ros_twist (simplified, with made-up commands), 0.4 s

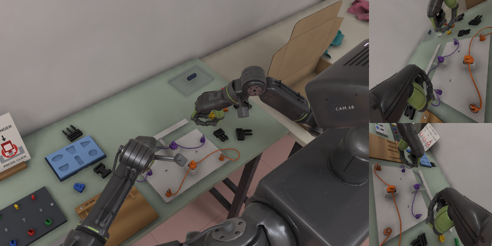R 445 -104 83, 3 2 -100, 74 67 4, 0, tips 17 40 106, 20 52 108, 7 44 68, -10 42 60, -22 41 54. L 446 106 49, 5 -4 -100, -74 67 -6, 0, tips 17 -41 106, 20 -50 107, 6 -46 60, -10 -44 54, -22 -43 49. Base. Camera -49 461 901, 48 -47 -74, -63 -77 8

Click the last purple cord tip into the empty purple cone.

right_twist: {linear: {x: -0.006, y: -0.006, z: 0.061}, angular: {x: 0.03, y: 0.03, z: -0.01}}
right_gripper: {position: 0.014}
right_thumb: {thumb_x: -0.004, thumb_y: -0.047, thumb_z: 0.010}
right_index: {index_x: -0.006, index_y: 0.050, index_z: 0.006}
right_middle: {middle_x: -0.001, middle_y: -0.002, middle_z: 0.013}
right_ring: {ring_x: 0.000, ring_y: -0.001, ring_z: 0.006}
right_little: {little_x: -0.001, little_y: -0.003, little_z: 0.009}
left_twist: {linear: {x: -0.007, y: 0.006, z: 0.066}, angular: {x: -0.03, y: 0.02, z: 0.01}}
left_gripper: {position: 0.014}
left_thumb: {thumb_x: -0.009, thumb_y: 0.065, thumb_z: 0.021}
left_index: {index_x: -0.007, index_y: -0.064, index_z: 0.021}
left_middle: {middle_x: 0.000, middle_y: 0.005, middle_z: 0.023}
left_ring: {ring_x: 0.001, ring_y: 0.005, ring_z: 0.012}
left_little: {little_x: 0.003, little_y: 0.008, little_z: 0.013}
cmd_vel: {linear: {x: 0.000, y: 0.000}, angular: {z: 0.000}}
